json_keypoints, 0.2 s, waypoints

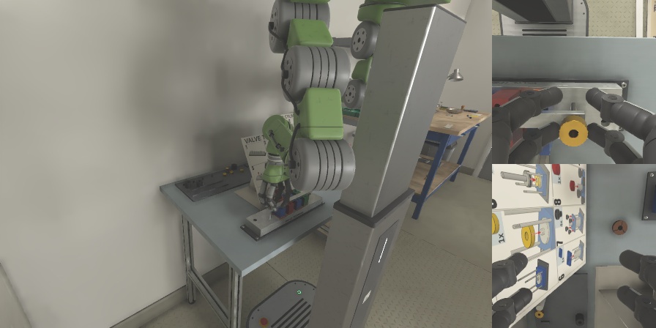R 481 -433 284, 0 0 -100, -100 0 0, 81, tips 18 -49 147, 18 49 147, -18 49 147, -18 -49 147. L 127 154 108, -8 0 -100, 2 100 0, 20, tips 19 18 146, 18 -18 147, -18 -19 147, -18 19 147. Base. Camera -329 688 551, 69 -60 -40, -64 -77 4
{"right": {"points": [480.6, -432.6, 403.7, 531.5, -432.9, 283.8, 430.2, -432.8, 283.6], "thumb": [18.4, -48.8, 146.8], "index": [18.4, 48.6, 146.7], "middle": [-18.4, 48.8, 146.7], "ring": [-18.4, -48.8, 146.8]}, "left": {"points": [136.9, 153.8, 227.2, 127.8, 173.7, 107.6, 127.1, 134.0, 107.6], "thumb": [18.6, 17.6, 146.3], "index": [18.4, -18.1, 146.7], "middle": [-18.4, -19.0, 146.9], "ring": [-18.4, 19.1, 146.9]}, "base": [0.0, 0.0, 0.000]}

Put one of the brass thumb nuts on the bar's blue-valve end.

{"right": {"points": [480.7, -432.9, 403.6, 531.8, -433.1, 283.7, 430.1, -433.0, 283.5], "thumb": [18.4, -49.4, 146.6], "index": [18.4, 49.2, 146.6], "middle": [-18.4, 49.1, 146.7], "ring": [-18.4, -49.1, 146.8]}, "left": {"points": [137.3, 156.5, 224.8, 134.9, 178.1, 105.2, 122.4, 140.4, 105.2], "thumb": [18.6, 18.3, 146.0], "index": [18.4, -17.8, 146.3], "middle": [-18.4, -5.6, 141.9], "ring": [-18.4, 5.7, 142.0]}}
